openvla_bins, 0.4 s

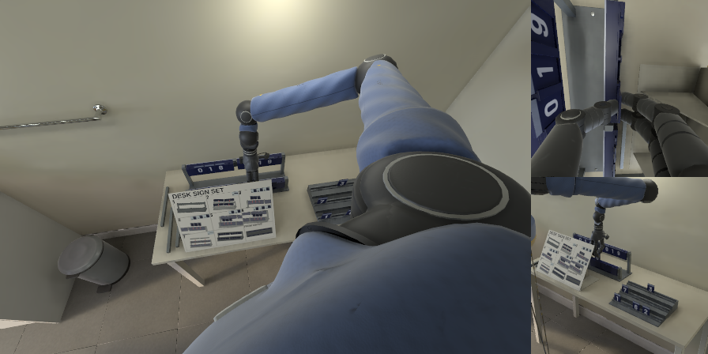R -65 11 1018, 1 66 75, 16 74 -65, 0, tips 0 -11 175, 15 9 177, -15 9 177. Base. Head -41 52. Camera 954, 0 -61 -79

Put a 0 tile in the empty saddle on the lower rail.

128 130 130 128 128 128 0 128 128 128 128 128 128 128 128 128 128 128 128 128 128
